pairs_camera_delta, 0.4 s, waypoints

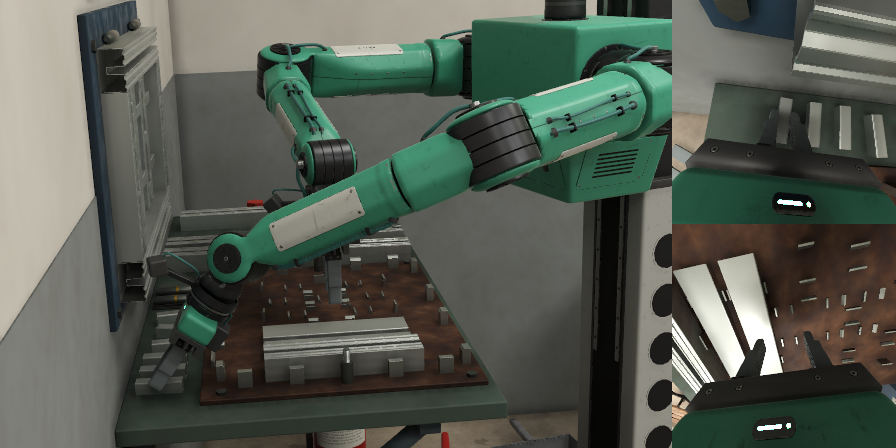R -5 106 1567, 4 97 25, -10 -24 97, 56. L -247 213 1365, -56 81 20, -4 -26 96, 18. Base. Camera 563, -4 -97 -26

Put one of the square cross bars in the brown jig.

R: position x=-2 y=-54 z=+145 rotation rx=+0.3 ry=+0.4 rz=-0.2 grip=-21 | L: position x=+0 y=+0 z=+1 rotation rx=-0.1 ry=+0.0 rz=+0.1 grip=-8 | base forward=+0 left=+0 turn_left=+0.0
